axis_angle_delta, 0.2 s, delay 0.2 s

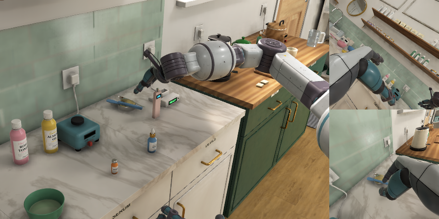R 719 -675 169, 59 -23 -78, -38 -93 -1, 8, tips 21 38 153, 23 79 155, 9 55 92. L 653 93 218, 20 -98 -4, -93 -18 -33, 119, tips 21 13 152, 30 -130 154, 6 -130 154. Camera 838 690 816, -14 -87 -47, -99 13 7

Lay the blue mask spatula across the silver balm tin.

right position: -1.7 5.2 1.1; rotation: -0.14 0.42 0.90 3.4; gripper: 0.8; thumb: 0.0 0.1 0.0; index: -0.1 0.1 0.0; middle: 0.0 -0.1 0.0
left position: 0.0 0.0 0.0
